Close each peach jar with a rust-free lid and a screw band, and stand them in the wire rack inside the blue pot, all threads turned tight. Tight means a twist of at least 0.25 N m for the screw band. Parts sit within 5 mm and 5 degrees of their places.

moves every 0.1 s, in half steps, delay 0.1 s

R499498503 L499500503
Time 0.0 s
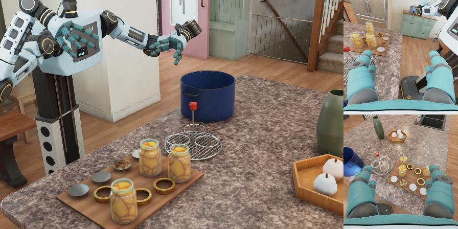C525 R429587572579557477473498404112t519434631i519566631m481566631r481434631e349619564 L493624668440534427420484558112t519566631i519434631m481434631r481566631e475638755

B502496496
B506486487
R497500497 B511472475
L495498487 B516459464
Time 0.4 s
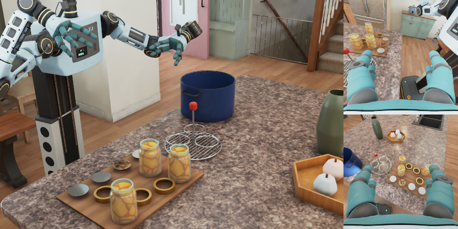C525 R426586570578557474471497404112t519434631i519566631m481566631r481434631e347619562 L493624663438533429422484560112t519566631i519434631m481434631r481566631e476638751

B519450456
B521445452
B521445452
B519450456
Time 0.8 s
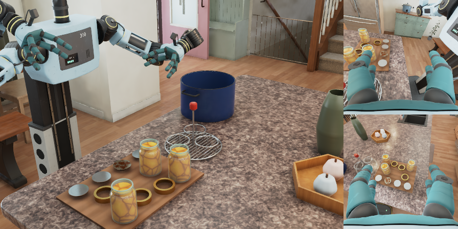C525 R405587534574557464457499410112t519434631i519566631m481566631r481434631e325619541 L484624618428534439432484571112t519566631i519434631m481434631r481566631e482638708

B516459463
B512471473
R503496514 B506484486
hold
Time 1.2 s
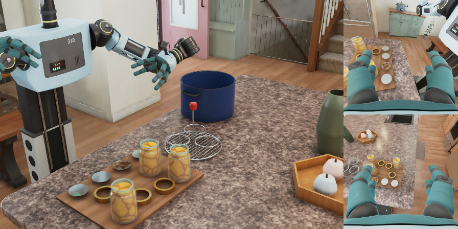C525 R390587519571557458450499414112t519434631i519566631m481566631r481434631e311618532 L476624595424534445438484577112t519566631i519434631m481434631r481566631e482638686

hold
hold
hold
hold
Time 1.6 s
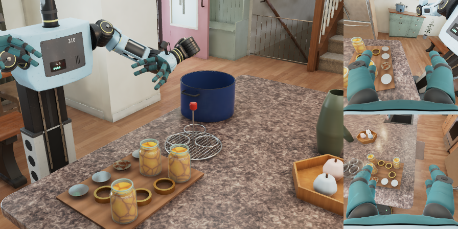C525 R391586521571557458450498414112t519434631i519566631m481566631r481434631e312619532 L477624597424533445438484577112t519566631i519434631m481434631r481566631e482638686

hold
hold
hold
hold
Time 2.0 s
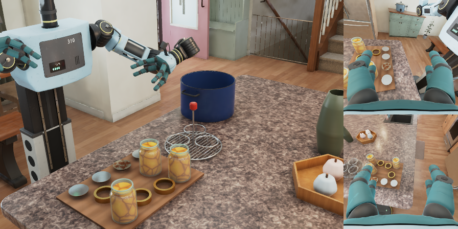C525 R391587520571557458450498414112t519434631i519566631m481566631r481434631e312619532 L477624596424534445438484577112t519566631i519434631m481434631r481566631e482638685

hold
hold
hold
hold
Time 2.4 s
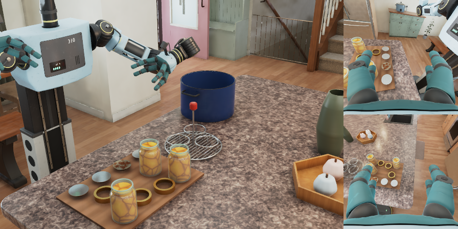C525 R391587520571557458450498414112t519434631i519566631m481566631r481434631e312619532 L477624596424534445438484577112t519566631i519434631m481434631r481566631e482638685

R499504503 L499504503
R500518504e500518500 L499518503e499518498
R499534503e500536500 L499534503e499536498
R499544503e499544498 L499546503e501548497
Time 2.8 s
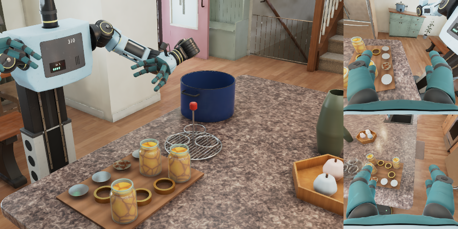C525 R391588520571557458450498414112t519434631i519566631m481566631r481434631e312620532 L477626596424534445438484577112t519566631i519434631m481434631r481566631e482638686

R498542501e497540499 L499542503e502546499
R499528503 L499528503e502530499
hold
hold
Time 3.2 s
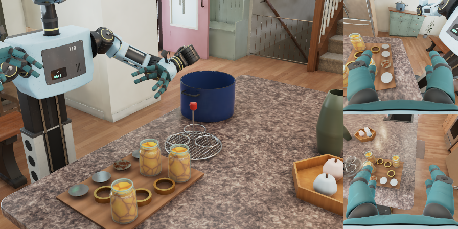C525 R391595520571557458450498414112t519434631i519566631m481566631r481434631e311627532 L477632596424534445438484577112t519566631i519434631m481434631r481566631e482646686

hold
hold
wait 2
R504500505503498497500
R518498512510496492500
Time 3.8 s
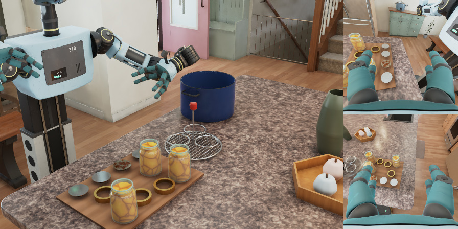C525 R391595520571557458450498414112t519434631i519566631m481566631r481434631e311627532 L477632596424534445438484577112t519566631i519434631m481434631r481566631e482646686

R535498523519492484500
R553498533532488477500
R569496546545484467500
R583490558562482461500
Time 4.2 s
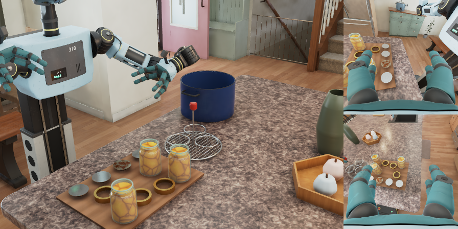C525 R398595524577555468454513412112t519434631i519566631m481566631r481434631e312627532 L477632596424534445438484577112t519566631i519434631m481434631r481566631e482646686

R591482570579480454500
R594472577599480451500
R592462578617480448500e510508498
R588448571639480448500e508510499
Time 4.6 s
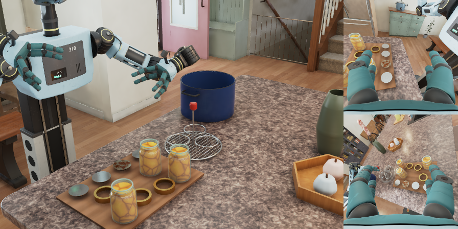C525 R413592535591541499472560425112t519434631i519566631m481566631r481434631e313627531 L477632596424534445438484577112t519566631i519434631m481434631r481566631e482646686

R580436552657482452500e510510498
R573428523676486455500e514512497
R564428484691488460500e514514497
R556436440707490463500e512516498
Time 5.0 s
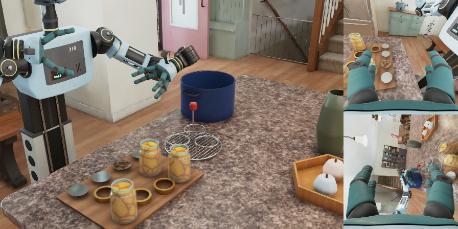C525 R427581544596502528497600500112t519434631i519566631m481566631r481434631e315628530 L477632596424534445438484577112t519566631i519434631m481434631r481566631e482646686

R543450402726486464500
R529464375749474461500
R517484371765458458500e538546498
R513514379769444452500e549556498
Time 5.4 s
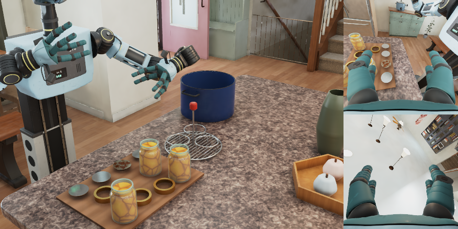C525 R434571529589455508505527596112t519434631i519566631m481566631r481434631e318632530 L477632596424534445438484577112t519566631i519434631m481434631r481566631e482646686

R522552401767436448500e559556498
R537592430758436447500e566554498
R555628464750442453500e570548499
R565658501736454462500e572542498
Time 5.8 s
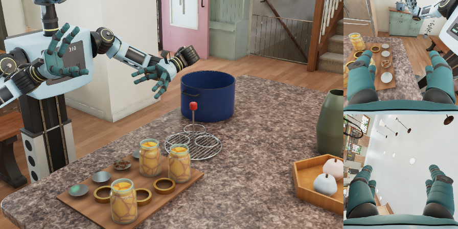C525 R438579511581456462466411531112t519434631i519566631m481566631r481434631e328641530 L477632596424534445438484577112t519566631i519434631m481434631r481566631e482646686

R565682535723468478500e570534499
R553706554709488496500e564524499
R527726554688510521500e551512498
R488738535661532545500e533502496
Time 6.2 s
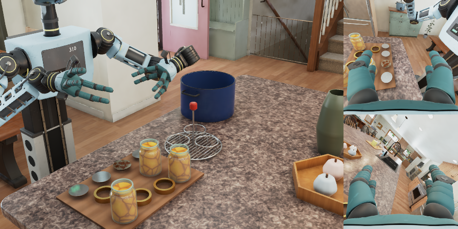C525 R448606514586499449458441431112t519434631i519566631m481566631r481434631e336646530 L477632596424534445438484577112t519566631i519434631m481434631r481566631e482646686

R447730512630544563500e515494494
R416708494601550572500e503488492
R401672489579548570500e497486493
R401632489559542563500e497488493
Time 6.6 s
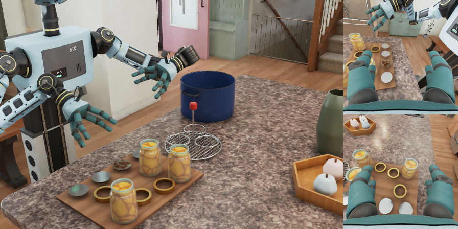C525 R440649517562567460447498415112t519434631i519566631m481566631r481434631e338645529 L477632596424534445438484577112t519566631i519434631m481434631r481566631e482646686

R414594493541532551500e496492495
R437558497527522537500e500494496
R461530498515512522500
hold
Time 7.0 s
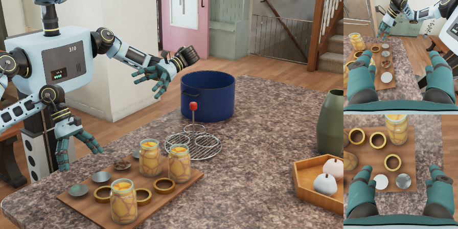C525 R427665516534589470433501426112t519434631i519566631m481566631r481434631e337644529 L477632596424534445438484577112t519566631i519434631m481434631r481566631e482646686

hold
hold
R498500501
hold
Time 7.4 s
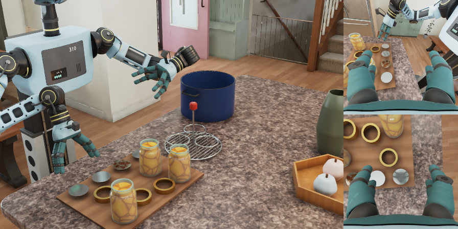C525 R425666516531591471432500427112t519434631i519566631m481566631r481434631e337643528 L477632596424534445438484577112t519566631i519434631m481434631r481566631e482646686

hold
L496500500504500499500
L490500491513498499500
L484502481527494498500e515476483
L480504469543490494500e524460478
L477508462558482490500e532440472
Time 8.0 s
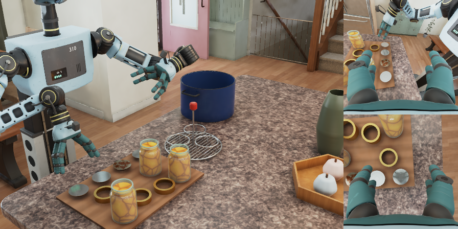C525 R425666516531591471432500427112t519434631i519566631m481566631r481434631e337643529 L476633594425539447436478574112t519566631i519434631m481434631r481566631e484643684

L478514459571472485500e535426469
L487520460581456482500e535412469
L502526467584440474500e534394472
L524528478584422467500e529384480
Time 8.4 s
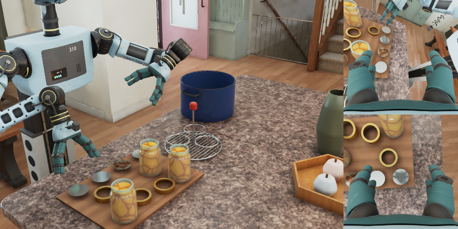C525 R425666516531591471432500427112t519434631i519566631m481566631r481434631e337643528 L473636588437564457424457549112t519566631i519434631m481434631r481566631e489630679

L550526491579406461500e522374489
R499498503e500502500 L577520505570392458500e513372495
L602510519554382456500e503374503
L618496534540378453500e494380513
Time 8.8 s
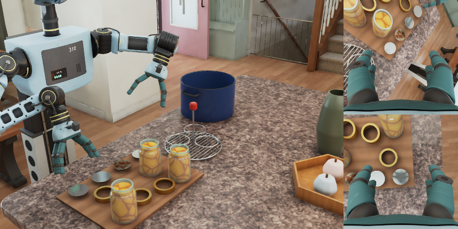C525 R425666516531591471432500427112t519434631i519566631m481566631r481434631e337643529 L482641586473591468407467484112t519566631i519434631m481434631r481566631e492609677

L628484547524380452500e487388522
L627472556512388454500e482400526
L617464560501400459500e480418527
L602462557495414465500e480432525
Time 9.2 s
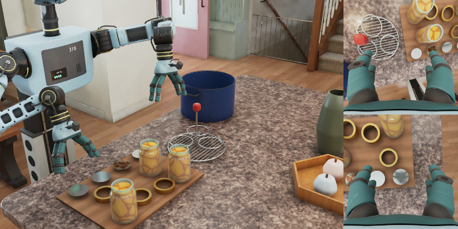C525 R425666516531591471432500427112t519434631i519566631m481566631r481434631e337643529 L503639593516596479433495426112t519566631i519434631m481434631r481566631e490592682

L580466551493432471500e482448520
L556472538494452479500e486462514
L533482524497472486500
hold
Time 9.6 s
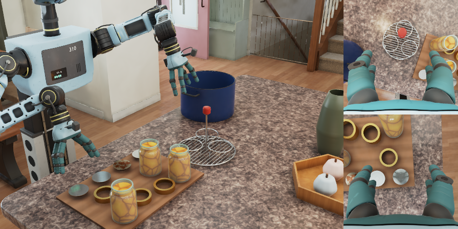C525 R425666516531591471432500427112t519434631i519566631m481566631r481434631e337643529 L517634601537592486465500406112t519566631i519434631m481434631r481566631e487585685

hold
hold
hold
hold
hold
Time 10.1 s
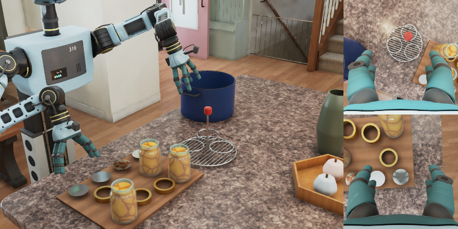C525 R425666516531591471432500427112t519434631i519566631m481566631r481434631e337643529 L518633602539591487468500405112t519566631i519434631m481434631r481566631e487585685

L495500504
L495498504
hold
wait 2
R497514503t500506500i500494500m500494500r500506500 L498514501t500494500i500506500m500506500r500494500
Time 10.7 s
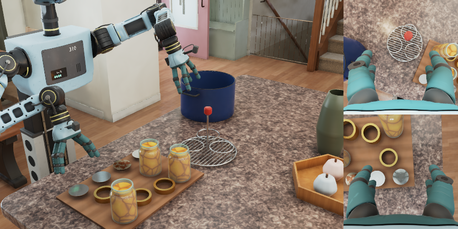C525 R425666516531591471432500427112t519434631i519566631m481566631r481434631e337643529 L518633602539591487468500405112t519566631i519434631m481434631r481566631e487585685

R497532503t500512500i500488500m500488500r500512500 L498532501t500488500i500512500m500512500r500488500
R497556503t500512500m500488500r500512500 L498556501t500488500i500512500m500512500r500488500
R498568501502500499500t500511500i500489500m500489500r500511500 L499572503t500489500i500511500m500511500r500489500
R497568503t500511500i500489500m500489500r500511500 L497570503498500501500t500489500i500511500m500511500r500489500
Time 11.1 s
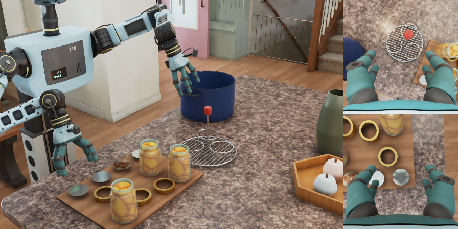C525 R425671516531591471432500427096t519444631i519557632m481557632r481443632e336644529 L518637602539591487468500405096t519556631i519443631m481443631r481557631e488586685

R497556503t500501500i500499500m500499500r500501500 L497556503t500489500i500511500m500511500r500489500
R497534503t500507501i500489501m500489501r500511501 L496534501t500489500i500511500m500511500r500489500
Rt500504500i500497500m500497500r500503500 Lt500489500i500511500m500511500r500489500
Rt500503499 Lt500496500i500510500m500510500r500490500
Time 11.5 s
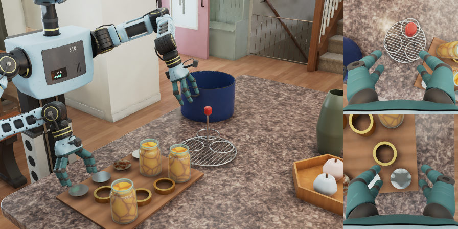C525 R425681516531591472432501427078t519453632i519547632m481547632r481453632e333647532 L518648602539591486468500405069t519542631i519457631m481456631r481543631e489590685

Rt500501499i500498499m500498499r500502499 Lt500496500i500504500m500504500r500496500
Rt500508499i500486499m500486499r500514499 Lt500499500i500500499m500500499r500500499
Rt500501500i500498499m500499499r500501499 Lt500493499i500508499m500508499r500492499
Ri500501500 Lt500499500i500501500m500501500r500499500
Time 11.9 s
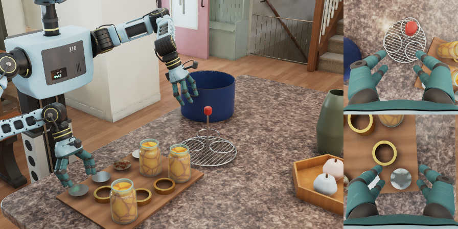C525 R425681516531591472432501427070t519456631i519543631m481543631r481457631e333647532 L518648602539591486468500405058t519537631i519462631m481462631r481538631e489590685

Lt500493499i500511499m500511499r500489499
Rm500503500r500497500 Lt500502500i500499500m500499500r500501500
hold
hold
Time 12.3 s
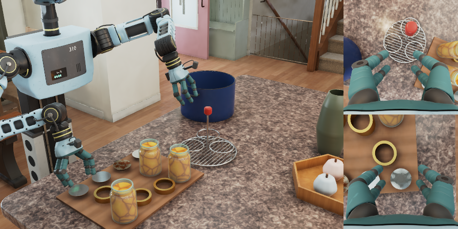C525 R425681516531591472432501427071t519456631i519543631m481544631r481456631e333647532 L518648602539591486468500405047t519532631i519469631m481469631r481531631e489590685

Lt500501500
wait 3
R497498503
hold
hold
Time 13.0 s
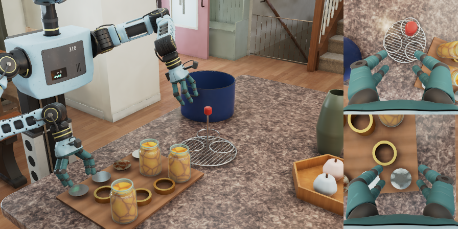C525 R425681517531591472432501427071t519456631i519544631m481544631r481456631e333647532 L518648602539591486468500405054t519535631i519465631m481465631r481535631e489590685

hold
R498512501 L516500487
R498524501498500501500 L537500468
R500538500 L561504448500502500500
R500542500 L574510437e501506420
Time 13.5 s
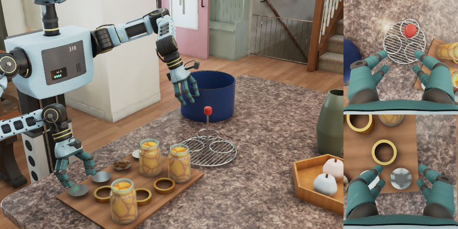C525 R425683517531591471432500427071t519456631i519544631m481544631r481456631e333648532 L521648599539591487468500405054t519535631i519465631m481465631r481535631e490591680

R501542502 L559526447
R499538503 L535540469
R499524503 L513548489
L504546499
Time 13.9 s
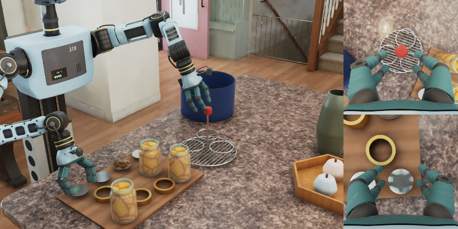C525 R425690516530591471432500427071t519456631i519544631m481544631r481456631e332649534 L531653591538591487467500405054t519535631i519465631m481465631r481535631e490593672

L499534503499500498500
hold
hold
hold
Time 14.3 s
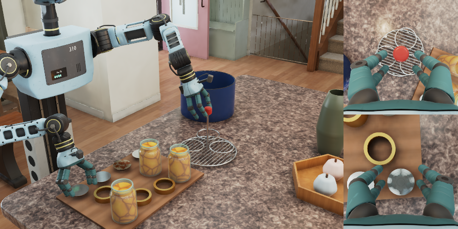C525 R425691516531591471432500427071t519456631i519544631m481544631r481456631e332650534 L531658591539591486467500405054t519535631i519465631m481465631r481535631e490595671

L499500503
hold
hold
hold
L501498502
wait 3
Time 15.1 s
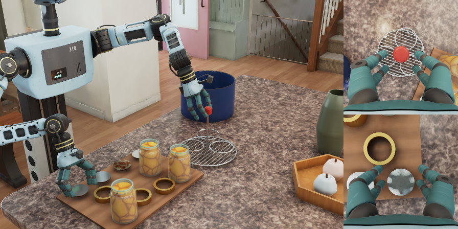C525 R425691516531591471432500427071t519456631i519544631m481544631r481456631e332650534 L531659591539591486467500406054t519535631i519465631m481465631r481535631e490595671

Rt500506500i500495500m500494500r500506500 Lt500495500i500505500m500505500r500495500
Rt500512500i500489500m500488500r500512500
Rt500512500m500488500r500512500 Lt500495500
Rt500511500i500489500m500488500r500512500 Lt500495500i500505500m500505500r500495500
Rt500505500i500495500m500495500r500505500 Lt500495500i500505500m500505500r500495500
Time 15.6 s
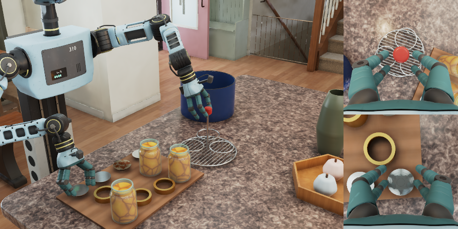C525 R425691516531591471432500427051t519467631i519535632m481535631r481465631e332650534 L531659591539591486467500406045t519530631i519469631m481469631r481531631e490595671

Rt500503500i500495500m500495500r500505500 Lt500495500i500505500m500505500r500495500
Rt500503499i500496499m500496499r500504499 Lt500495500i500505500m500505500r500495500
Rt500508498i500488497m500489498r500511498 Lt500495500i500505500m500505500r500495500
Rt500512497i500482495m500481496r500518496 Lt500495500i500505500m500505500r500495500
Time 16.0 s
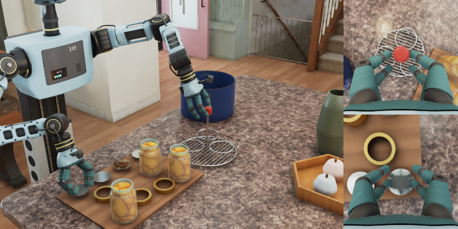C525 R425691516531591471432500427042t519471631i519530631m481531631r481469631e332649534 L531659591539591486467500406035t519525631i519474631m481474631r481526631e490595671

Rr500519496 Lt500495500i500505500m500505500r500495500
Rt500494501i500506501m500497500r500503500 Lt500501500i500505500m500505500r500495500
Ri500512503m500496500r500504500 Lt500501500i500500501m500505500r500495500
Rt500491502 Li500499500m500505500r500495500
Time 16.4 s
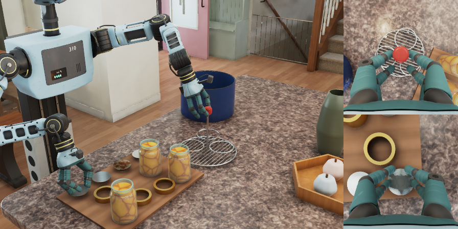C525 R425691516530591471432500427018t519481629i519516628m481531631r481469631e332649534 L531659590539591486467500406027t519521631i519478631m481480631r481520631e490595671

Rm500495500r500505500 Li500499500m500505500r500495500
Lm500505500r500495500
Rm500494500r500506500 Lm500505500r500495500
Lm500505500r500495500
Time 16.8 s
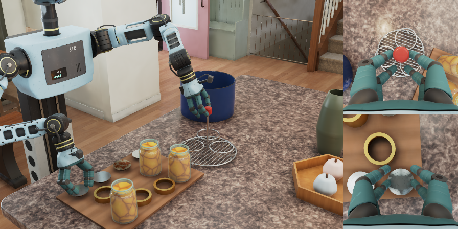C525 R425691516530591471432500427039t519472631i519528631m481531632r481469631e332649534 L531659591539591486467500406029t519523631i519478631m481486631r481514631e490595671

Rm500493499 Lm500505500r500495500
Rr500507499 Lm500505500r500495500
Rm500492498 Lm500505500r500495500
Rm500491498r500508498 Lm500505500r500495500
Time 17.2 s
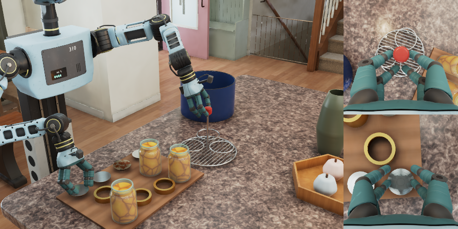C525 R425691516530591471432500427040t519472631i519528631m481531632r481470632e332649534 L531659591539591486467500406029t519523631i519478631m481491631r481509631e490595671

Lt500495499i500507498m500505498r500495498
Rm500490498r500509498 Lt500486495i500521492m500517490r500483490
Lt500478491i500533484m500528481r500472481
R499498503r500510498 L499496503t500477490i500535482m500530479r500470479
R498480501m500489498 L497484503i500534482
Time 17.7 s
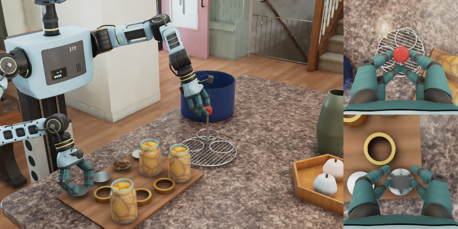C525 R425691516530591471432500427040t519472631i519528631m481531631r481469631e332649534 L531659591539591486467500406023t519520630i519481631m481495630r481505630e490595671

R504456499r500511498 L497468503
R521428488m500488498 L498444505
R539408479r500512497 L498424511
R559400469500498500500m500487497e587486475 L499404526
